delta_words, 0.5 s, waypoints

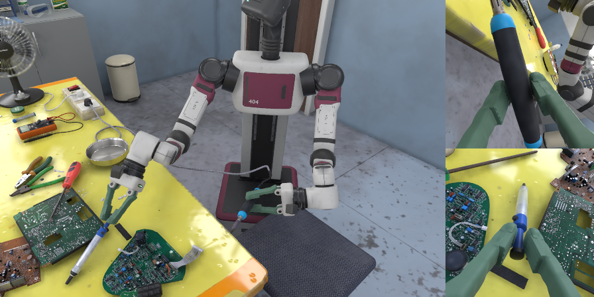R -299 618 574, -39 62 -68, -87 0 50, 9. L 81 661 672, -98 18 11, -16 -97 20, 23. Camera 703, 0 57 82, 100 1 0

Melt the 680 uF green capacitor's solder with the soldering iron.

R right 5 down 52 away 8 tipaway 0 close 9 L right 0 tipaway 0 close 23
